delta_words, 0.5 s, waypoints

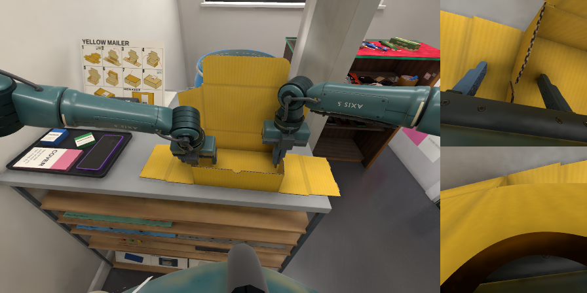R 167 412 391, 0 100 -2, 99 0 -10, 3. L -65 432 409, 3 92 39, 100 0 -8, 85. Base. Head 6 43. Camera 1300, 0 68 73, 100 0 0

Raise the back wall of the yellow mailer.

R down 2 away 3 tipaway 1 close 3 L right 4 away 4 tipaway 1 cw 2 close 40 B500500500 E500500
